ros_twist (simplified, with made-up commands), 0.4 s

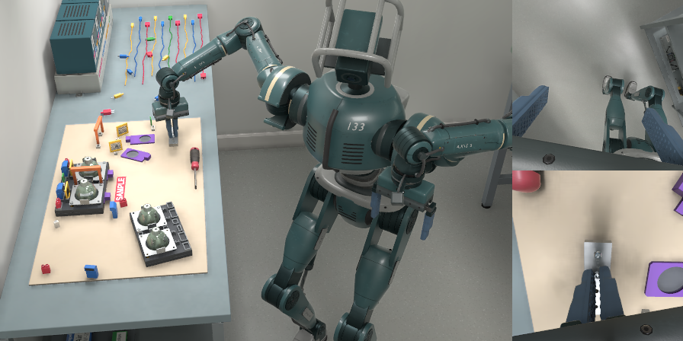R 110 -621 34, 0 0 -100, 84 -54 0, 7. L 365 316 323, 0 0 -100, 0 -100 0, 110. Base. Camera 1443 740 1339, -63 -48 -61, -60 80 -1

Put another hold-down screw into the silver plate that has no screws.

right_twist: {linear: {x: 0.080, y: 0.069, z: 0.117}, angular: {x: 0.00, y: 0.00, z: 0.28}}
right_gripper: {position: 0.007}
left_twist: {linear: {x: 0.000, y: 0.000, z: 0.000}, angular: {x: 0.00, y: 0.00, z: 0.00}}
left_gripper: {position: 0.110}
cmd_vel: {linear: {x: 0.000, y: 0.000}, angular: {z: 0.000}}
